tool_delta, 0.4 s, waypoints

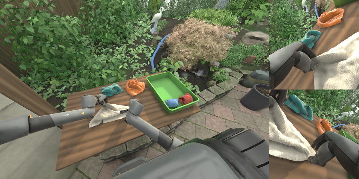R -18 639 379, -1 100 2, -10 -2 99, 32, tips 17 23 123, 26 71 125, 6 71 125, -15 72 121. L -246 628 416, 0 100 2, -12 2 -99, 2, tips 18 -41 122, 25 -60 124, 6 -60 124, -13 -53 121. Base. Camera 680, 0 73 68, 100 0 0

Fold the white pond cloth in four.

R506500494500500498510t500496500i500504500m500504500r500504500 L500500500500500500498t502481492i499515494m500506497r500499500 B500500500
